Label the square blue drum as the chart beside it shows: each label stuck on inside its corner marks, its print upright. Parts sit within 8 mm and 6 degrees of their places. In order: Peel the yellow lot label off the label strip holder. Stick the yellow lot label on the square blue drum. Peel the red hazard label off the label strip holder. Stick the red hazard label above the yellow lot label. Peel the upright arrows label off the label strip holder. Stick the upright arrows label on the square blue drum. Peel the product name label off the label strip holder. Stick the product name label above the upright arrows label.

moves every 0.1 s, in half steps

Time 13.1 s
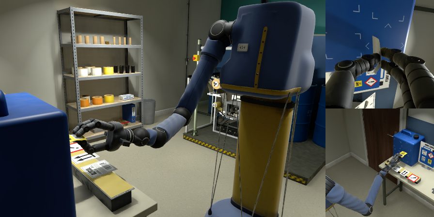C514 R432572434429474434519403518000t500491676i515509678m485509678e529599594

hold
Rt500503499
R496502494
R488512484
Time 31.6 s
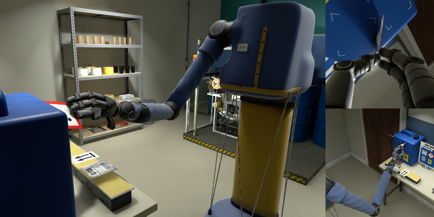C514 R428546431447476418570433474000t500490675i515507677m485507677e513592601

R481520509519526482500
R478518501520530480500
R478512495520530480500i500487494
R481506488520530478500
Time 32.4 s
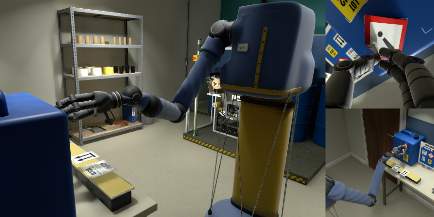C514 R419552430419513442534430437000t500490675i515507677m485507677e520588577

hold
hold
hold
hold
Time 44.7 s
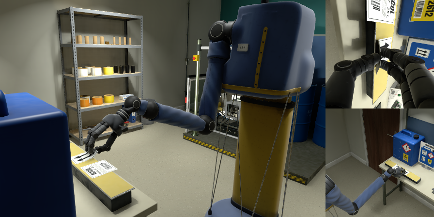C514 R428602476442562446455421458000t500490676i515509678m485508678e563608584

hold
hold
hold
R508470508489500510500
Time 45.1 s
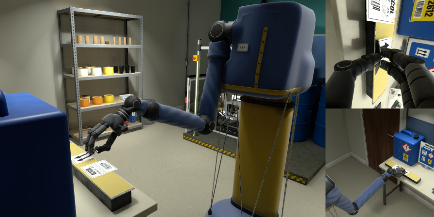C514 R428601476442561446456420459000t500490676i515509678m485508678e563608584

R514446513479500523500
R522440510475500526500e550516526
R522442499475500526500e520516548
R529448473476500524500e512512538
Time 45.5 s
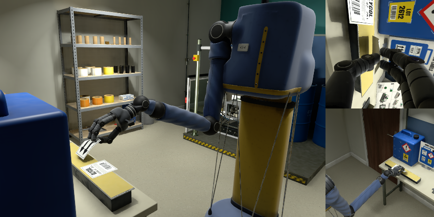C514 R432589477432539437472408474000t500490676i515509678m485508678e572611590

R535456450479500523500e523506508
R545460428480500522500e525500487
R548464416480500520500e498500499
R550470411482500521500e492498494
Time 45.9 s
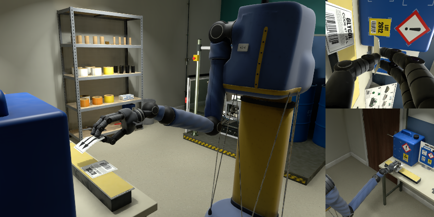C514 R440581460428519433486402487000t500490676i515509678m485508678e575612590

R546476409483500519500e500494476
R546476405483500519500e481490479
R544478404483500519500e474488474
R539482406483500519500e467486470
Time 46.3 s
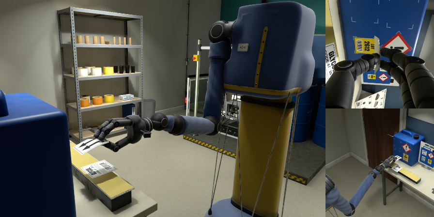C514 R449576439426501432499400500000t500490676i515509678m485508678e572610585

R536482402483498519500e459482464
R528484405483498519500e468476449
R523484407484500517500e482472436
R520484409484500517500e484466427
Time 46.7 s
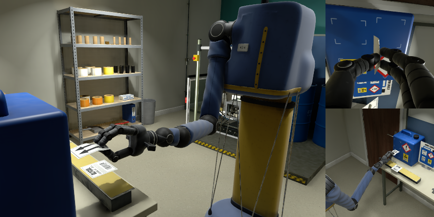C514 R454573418428482433513402512000t500490676i515509678m485508678e566605574

R517486416485498515500e486464428
R512492448492498509500e490476454
Re494492484
hold
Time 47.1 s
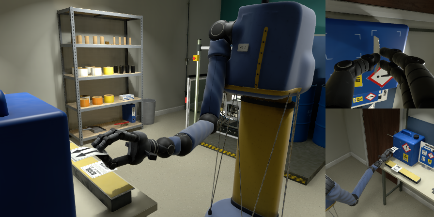C514 R456571409429474434519403518000t500490676i515509678m485508678e565600565

hold
R503496499
hold
R496502494
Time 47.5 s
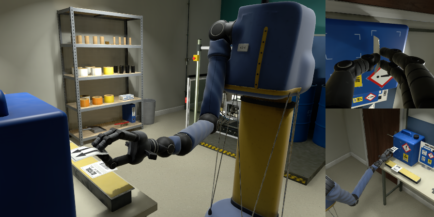C514 R456571409430474434519403518000t500490676i515509678m485508678e564600565

R487514485
R486526483501502498500
R490534487504502495500
R497536492508500492500
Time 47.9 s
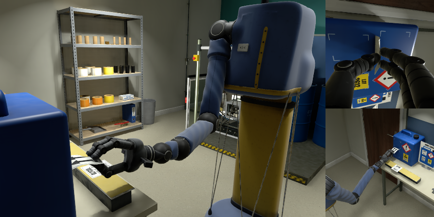C514 R452578406428477434517403515000t500490676i515509678m485508678e563598561

R498538495512498488500
R494536493517500481500i500497499m500497499e491494496
R490530489523500477500t500504498e475490493
R487526485524500476500t500505498e470486489
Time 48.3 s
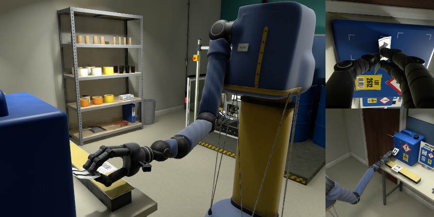C514 R450587404427497432503400502000t500490676i515509678m485509678e561598561

R486528487525500474500i500496499m500496499
R488522484524500476500
R488516484520500478500
R490512489516500483500t500506497
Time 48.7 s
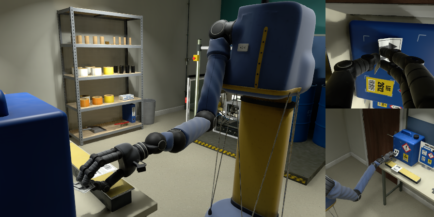C514 R447593400428520433486402487000t500490676i515508678m485508678e558594556

hold
hold
hold
hold
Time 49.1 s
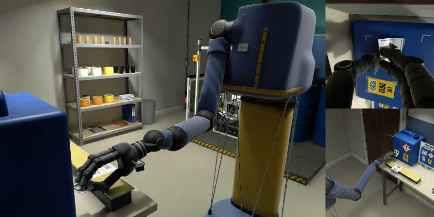C514 R446593400429522434484403485000t500490676i515508678m485508678e557593555

hold
R500500500499500497500
R496500500499500493500
R490500493504500491500
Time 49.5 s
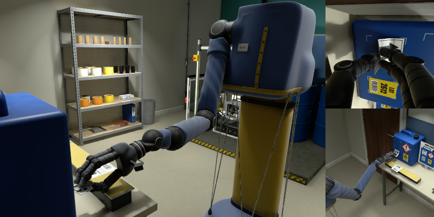C514 R445594400429525434480403485000t500490676i515508678m485508678e557593554

R488500488508500491500
R488500484509500489500
R486500483512500488500
R487494485515498485500
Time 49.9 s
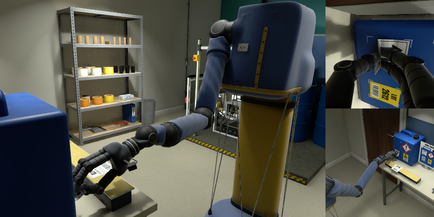C514 R442595396432536436472407477000t500490676i515508678m485508678e554588548

R488492488516498483500
R492490492516500483500
R496490494516500483500
R494490493512500488500
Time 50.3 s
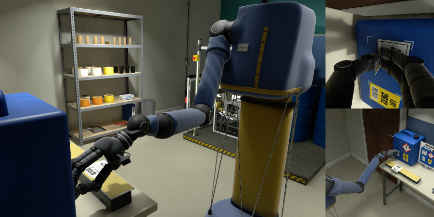C514 R440595395438551440461414467000t500490676i515508678m485508678e549581542

R492492492508500491500
R494494493
hold
Ri500499499m500500501
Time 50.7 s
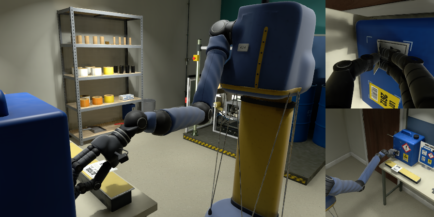C514 R439594394440554442458416465000t500488676i515506677m485506677e548578539

hold
Rt500505498m500500501
R496500494t500502499i500499500m500501500
R494502493t500499500i500501500
R494504493501500498500t500498500i500503500m500503500
R494504493503500497500t500499500i500502500m500502500
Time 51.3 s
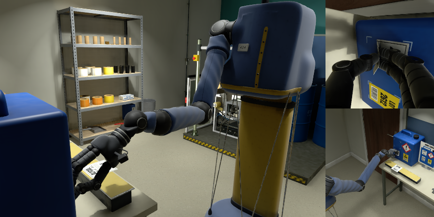C514 R439594394440555442458416465000t500487676i515506676m485506677e547578539

R496506494t500498500i500503501m500503501
R497506497503498497500t500495500i500508501m500508501
R497506497t500491501i500514502m500515502
R499504497503500497500
